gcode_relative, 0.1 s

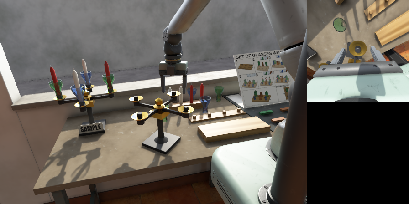R 479 207 196, -1 1 -100, -50 -86 -1, 78. Base. Camera -282 416 488, 91 -14 -40, -18 -98 -7

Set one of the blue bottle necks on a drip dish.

G91 G1 X2.5 Y-4.3 Z11.7
